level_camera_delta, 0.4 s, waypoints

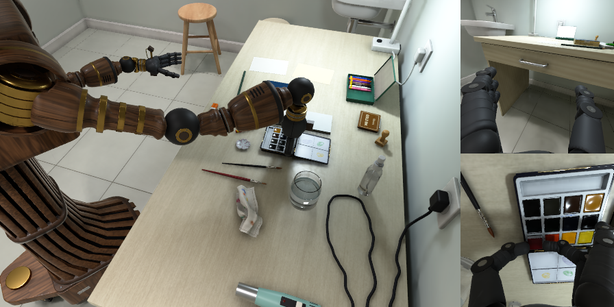R 192 754 702, 0 100 0, 29 0 96, 19, tips 0 -21 129, 23 94 136, 0 16 131, -23 93 137. L -258 809 1289, 100 8 4, 4 1 -100, 126, tips 0 76 145, 23 -74 147, 0 -74 147, -23 -74 147. Camera 1599, -1 74 67, 100 1 0

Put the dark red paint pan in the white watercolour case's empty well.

R500501500500500500514t500495500i500506496m500508500r500507494 L502500500500500500500
